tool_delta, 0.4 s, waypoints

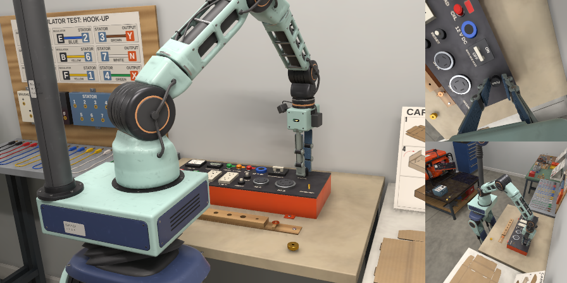R 241 468 1267, 0 100 0, 59 0 81, 33. Base. Camera 560, -2 28 96, 100 6 0

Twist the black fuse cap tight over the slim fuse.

R500500500500501472487 B500500500
